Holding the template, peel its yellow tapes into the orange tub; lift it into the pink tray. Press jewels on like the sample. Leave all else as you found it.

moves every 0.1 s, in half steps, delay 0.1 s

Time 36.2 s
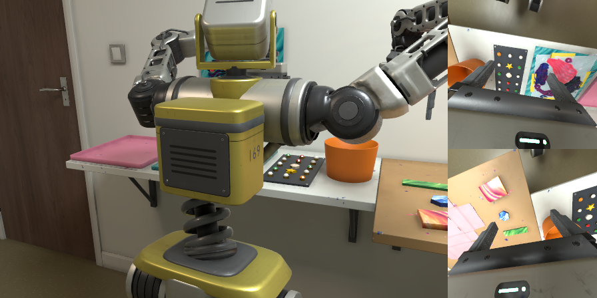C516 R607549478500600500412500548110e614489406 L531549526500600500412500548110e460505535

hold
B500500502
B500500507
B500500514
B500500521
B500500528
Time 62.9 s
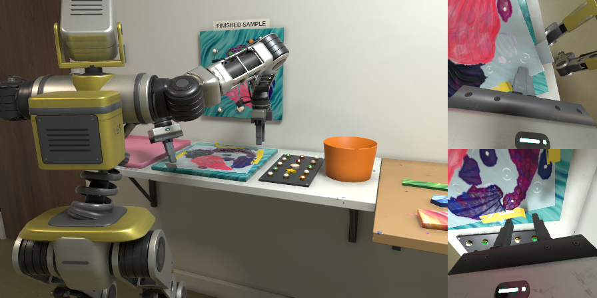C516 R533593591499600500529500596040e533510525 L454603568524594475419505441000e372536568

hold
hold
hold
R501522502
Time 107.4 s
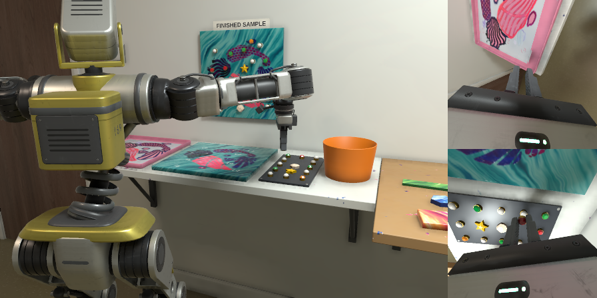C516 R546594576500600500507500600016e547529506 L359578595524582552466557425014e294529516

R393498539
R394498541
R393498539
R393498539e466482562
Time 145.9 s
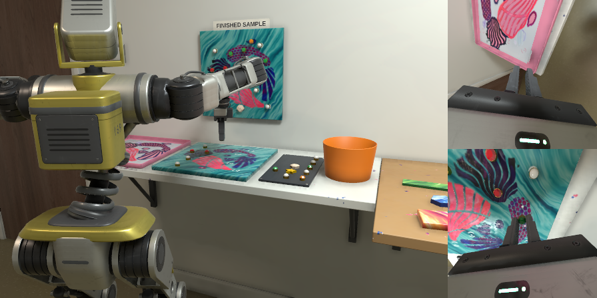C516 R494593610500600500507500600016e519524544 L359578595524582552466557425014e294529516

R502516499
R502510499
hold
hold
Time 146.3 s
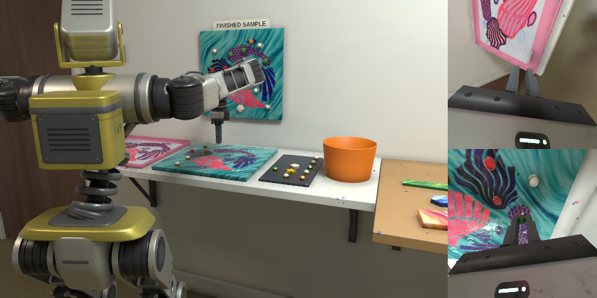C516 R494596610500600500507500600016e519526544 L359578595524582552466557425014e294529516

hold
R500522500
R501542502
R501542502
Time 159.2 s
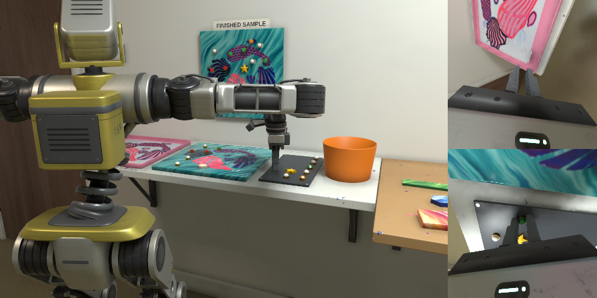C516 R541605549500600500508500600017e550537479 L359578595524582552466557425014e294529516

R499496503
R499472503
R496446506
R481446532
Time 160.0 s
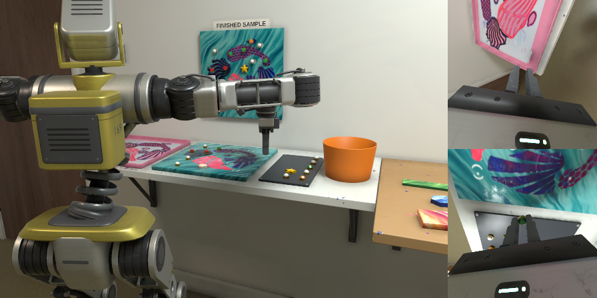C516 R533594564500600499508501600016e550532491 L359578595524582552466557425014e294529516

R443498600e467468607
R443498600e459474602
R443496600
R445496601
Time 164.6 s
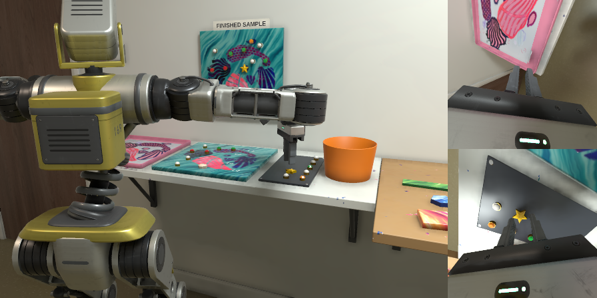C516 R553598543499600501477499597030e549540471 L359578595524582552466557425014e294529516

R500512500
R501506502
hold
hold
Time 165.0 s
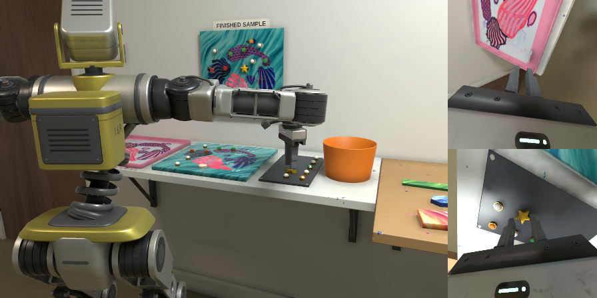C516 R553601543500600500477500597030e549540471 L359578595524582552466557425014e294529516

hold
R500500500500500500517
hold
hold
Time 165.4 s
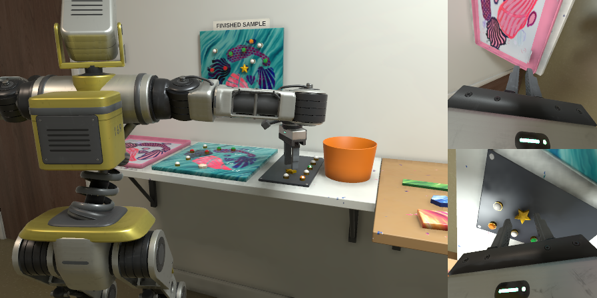C516 R553601543500600500477500597047e549540471 L359578595524582552466557425014e294529516

hold
R500510500500502500500e498506496
R500524500500506500500e499506498
R502526499
R502516499
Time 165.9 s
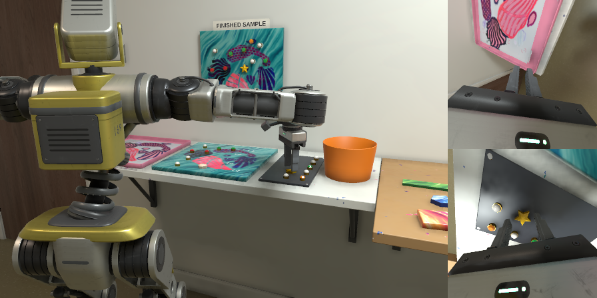C516 R553603543500600500479500598047e549541472 L359578595524582552466557425014e294529516

hold
hold
hold
R498500501500502500460
R498500501500502500460
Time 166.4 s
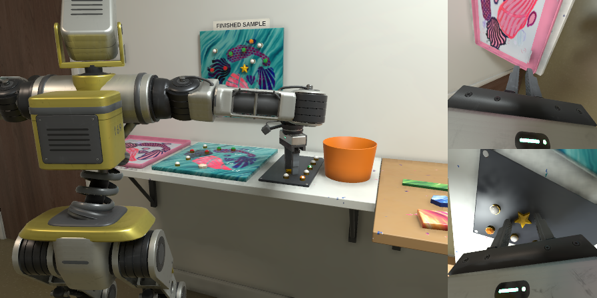C516 R554605543500600500480500598047e549541472 L359578595524582552466557425014e294529516

R500500500500500500460
R500500500500500500490
R500486500500500500490
R500460500500500500490
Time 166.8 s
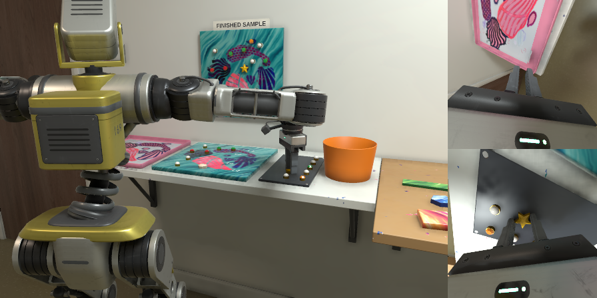C516 R553605543500600500480500598032e549540472 L359578595524582552466557425014e294529516

R491442508
R473436524
R453448544
R434470560500500500500
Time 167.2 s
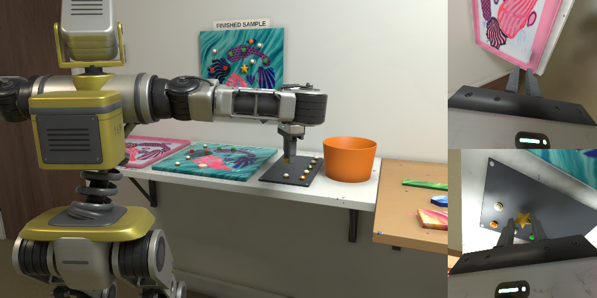C516 R551595545500600500480500598032e549540473 L359578595524582552466557425014e294529516

R425488569
R420496573
R420496573
R420494573e486460589
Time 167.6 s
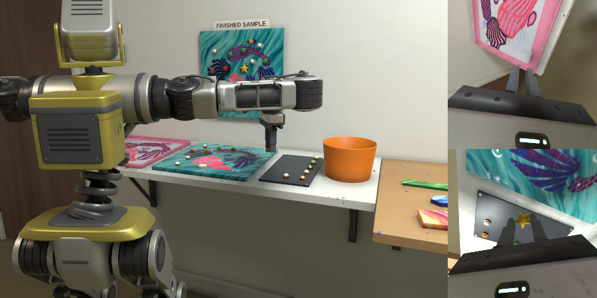C516 R536591559500600500480500598032e550533488 L359578595524582552466557425014e294529516

R419494571
R422492572
R422494572
R422496572
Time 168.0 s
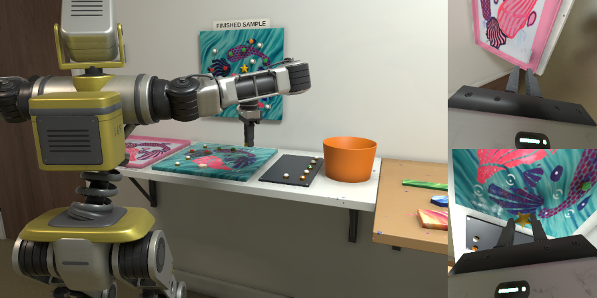C516 R519589574500600500480500598032e546525508 L359578595524582552466557425014e294530516

R426498566503498501500
R436500558
R456506540
R480514519500500500500
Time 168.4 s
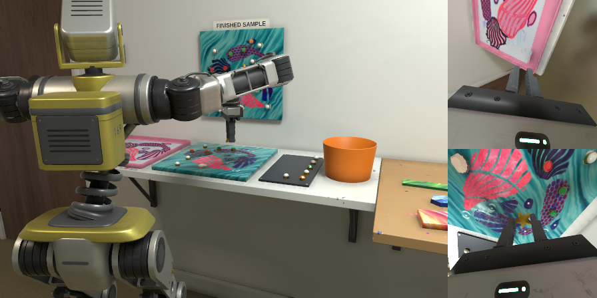C516 R504589588500600500480500598032e537522525 L359578595524582552466557425014e294530516

R497516503
R502512499
R502506499
hold
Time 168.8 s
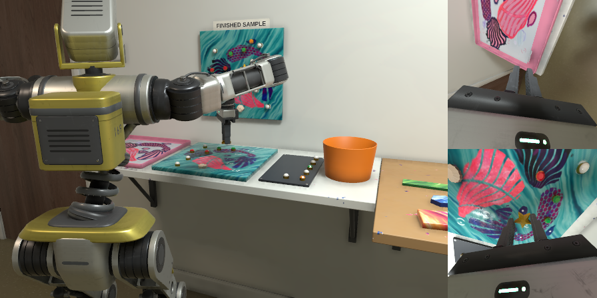C516 R501592591500600500480500598032e535523528 L359578595524582552466557425014e294530516

hold
R499526498
R499548498
R502552499e497512508
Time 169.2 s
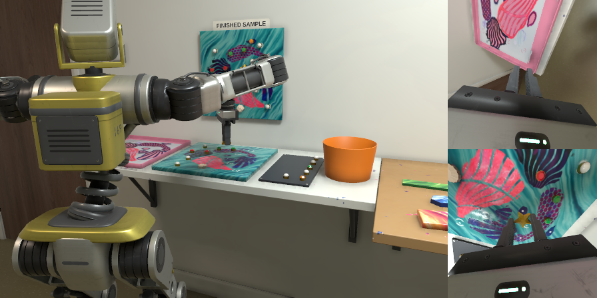C516 R501593591500600500480500598032e535524528 L359578595524582552466557425014e294530516

R500540500
R498530501
R500524500
hold
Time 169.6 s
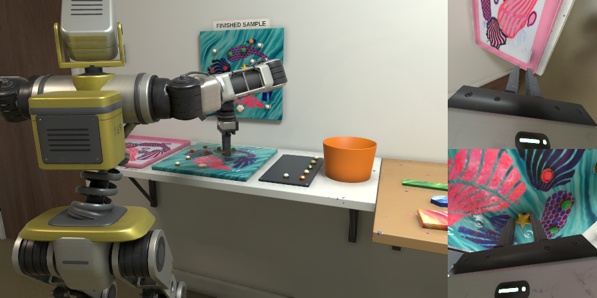C516 R501603591500600500480500598032e534526530 L359578595524582552466557425014e294529516

R502508499
hold
hold
R502508499500500500510
hold
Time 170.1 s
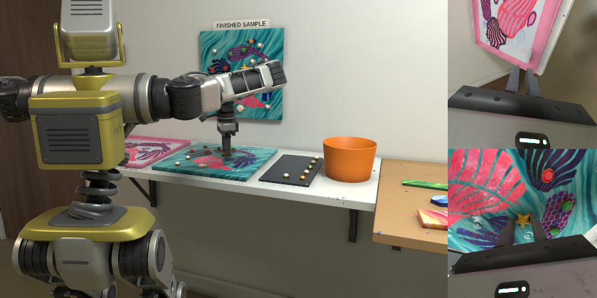C516 R501603591500600500480500598032e534526530 L359578595524582552466557425014e294529516

hold
hold
R500490500
R500464500
R515450485500502500500
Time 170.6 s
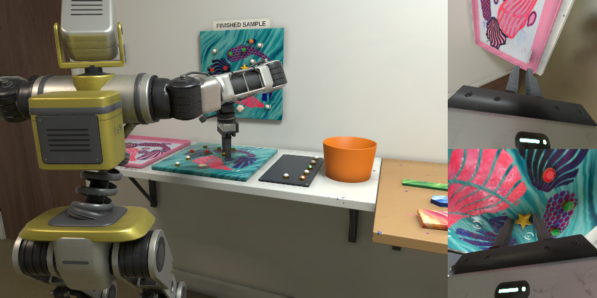C516 R501604590500600500480500598042e534527530 L359578595524582552466557425014e294529516

R540460455500506500500
R562480432500508500500
R571494422500510500500
R572500419500510500500
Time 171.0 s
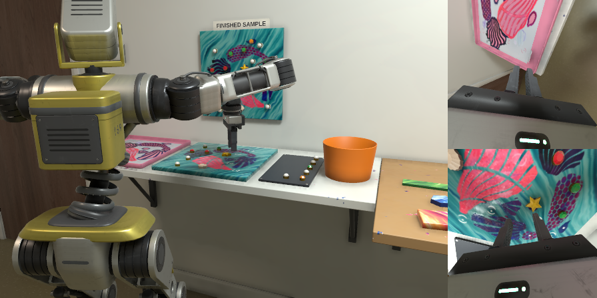C516 R509596582500600500483500599042e541525520 L359578595524582552466557425014e294529516

R571502417500510500500
R572502419500510500500
R572502419498510501500
R570500420497510499500
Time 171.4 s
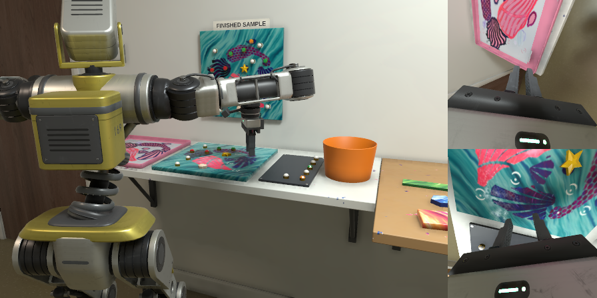C516 R524596565500600501491499600042e549530498 L359578595524582552466557425014e294529516

R570500420499510498500
R572502419500510500500
R572502419498510501500e487544412
R572504419497510499500
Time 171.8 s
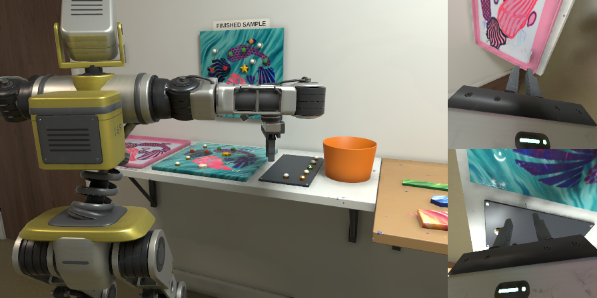C516 R541596546499600501499499600042e549540471 L359578595524582552466557425014e294529516

R571504422499510498500
R566506426500508500500
R558510436500508500500
R540514455e484516468
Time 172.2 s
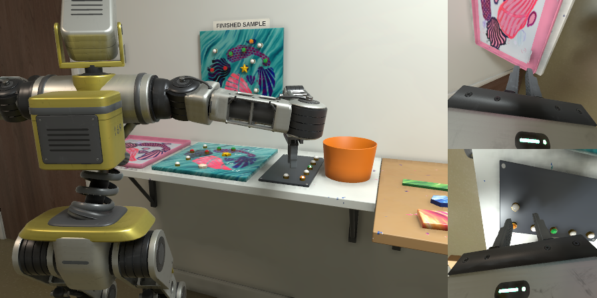C516 R554597532500600501505499600042e545546460 L359578595524582552466557425014e294529516

R517518480e493512488
R505518496
R501512502
R501506502
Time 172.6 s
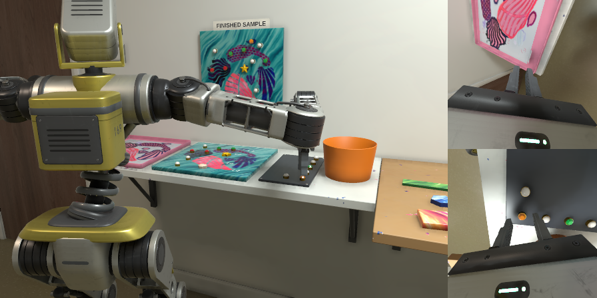C516 R559600526500600501507499600042e543548455 L359578595524582552466557425014e294529516

hold
hold
hold
R500516500
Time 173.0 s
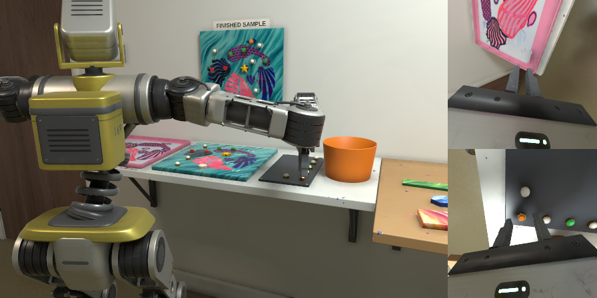C516 R559601526500600501507500600042e543548455 L359578595524582552466557425014e294529516

R500530500
R499524498
hold
R500502500
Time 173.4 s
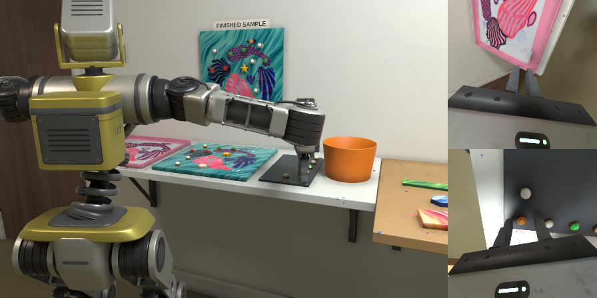C516 R559605526500600500507500600042e543548455 L359578595524582552466557425014e294529516

hold
R500500500500500500460
R500498500500500500460
R500500500500500500472
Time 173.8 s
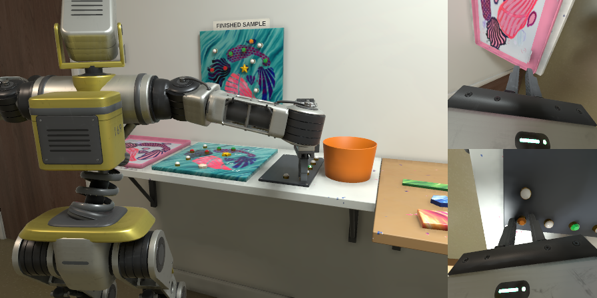C516 R559605525500600500507500600017e543548455 L359578595524582552466557425014e294529516

hold
R500496500
R500474500
R498452505
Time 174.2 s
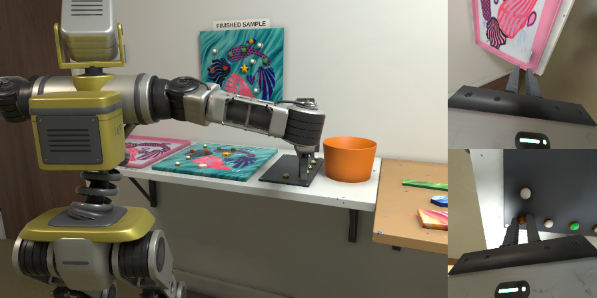C516 R559603526500600501507499600016e543548455 L359578595524582552466557425014e294529516

R487448530e512494528
R472458557e522484552
R461476582e528468571
R457490592e527462584
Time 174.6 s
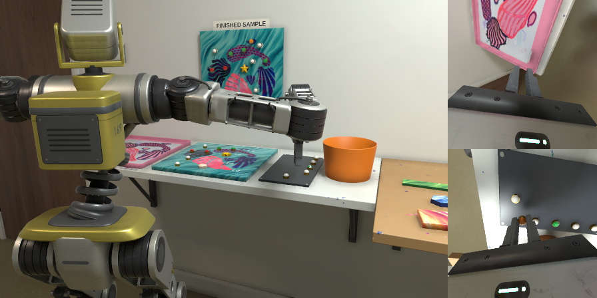C516 R556595534500600500507500600016e546546460 L359578595524582552466557425014e294529516

R455496598
R455498598
R454498596
R456498595
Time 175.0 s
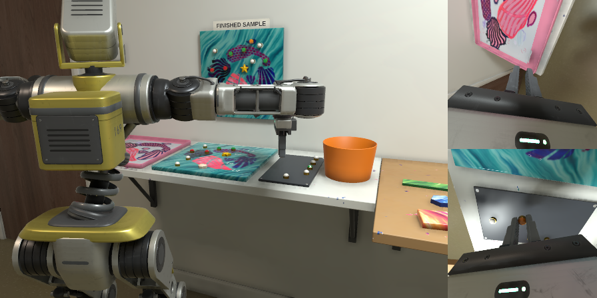C516 R546594554500600500507500600016e550537480 L359578595524582552466557425014e294529516

R456498595e488456601
R455498598
R455496598
R454498596
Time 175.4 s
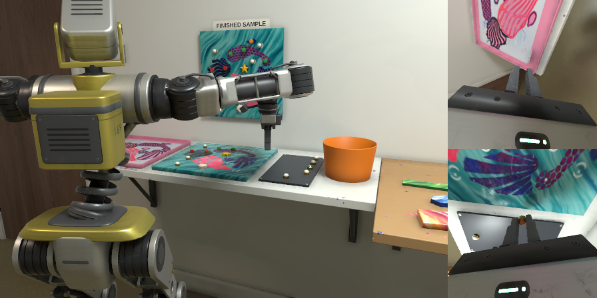C516 R535593577500600500507500600016e546526507 L359578595524582552466557425014e294529516

R456498597
R456498597
R456498595
R455498593
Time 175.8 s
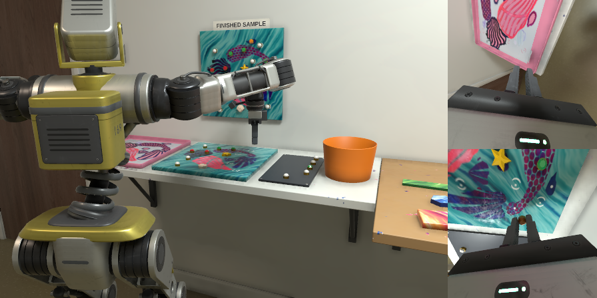C516 R527593595500600500507500600016e539525523 L359578595524582552466557425014e294529516

R459500583
R469504565
R483510538
R497516514
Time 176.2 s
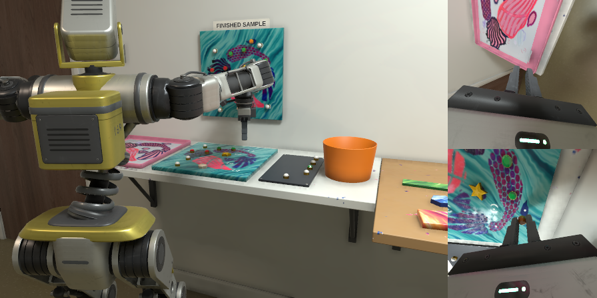C516 R518594612500600500507500600016e524527541 L359578595524582552466557425014e294529516

R503516501
R502510499
hold
hold
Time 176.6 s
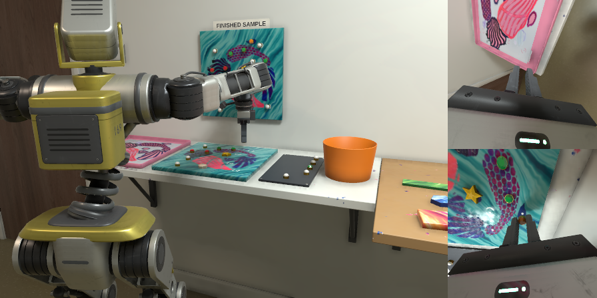C516 R519596612500600500507500600016e524528541 L359578595524582552466557425014e294529516

hold
R498522501
R498542501
R498542501
R500526500
